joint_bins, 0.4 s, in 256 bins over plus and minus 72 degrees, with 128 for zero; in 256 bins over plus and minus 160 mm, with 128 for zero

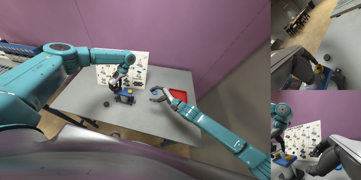R joints 28 39 -61 106 18 -12 85, 426 -7 155, 1 87 -50, 98 9 19, 46, tips 15 16 124, 21 77 125, 4 77 125. L joints 82 25 -102 73 96 -107 -164, 427 231 146, 0 0 -100, 84 -55 0, 19, tips 15 -23 124, 15 -71 125, 6 -43 74. Torso joints 438. Base. Head 14 54. Camera 102 17 635, 57 14 -81, 25 -97 0

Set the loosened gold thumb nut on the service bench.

128 128 128 128 128 128 128 122 128 128 128 128 128 128 128 128 128 128 128 128 128 128 128 129 38 128 125 128 128 131 128 128 128 128 128 128 128 128 128 128
